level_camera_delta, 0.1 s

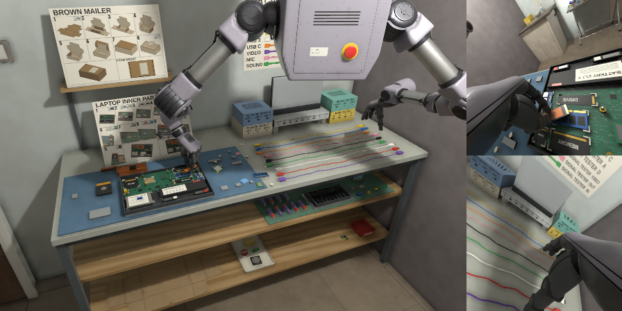R 639 642 1360, 0 100 0, -27 0 96, 96, tips 15 -12 123, 26 105 124, 5 106 125, -16 106 122, -40 102 103. L -182 757 1176, -2 100 -1, -85 -1 53, 0, tips 15 -40 124, 21 -58 126, 5 -44 63, -12 -42 56, -28 -40 51. Base. Camera 814, 0 52 86, 100 0 0

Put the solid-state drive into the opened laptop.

R500500500t500500500i500500500m500500500r500500500 L491500477500519500500t502488495i499513495m500500500r500500500l500500500 B500500500
